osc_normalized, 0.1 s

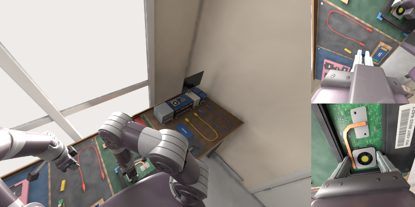R 268 6 830, 0 0 -100, -99 -14 0, 78. L 344 230 1043, 1 0 -100, -92 -40 -1, 11. Base. Camera 14 -33 1640, 64 -30 -71, -43 -91 0

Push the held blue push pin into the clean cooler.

[-0.001, -0.001, 0.021, 0.000, 0.000, 0.000, -0.87, -0.008, -0.034, -0.021, -0.002, 0.001, -0.007, 1.00, 0.000, 0.000, 0.000]
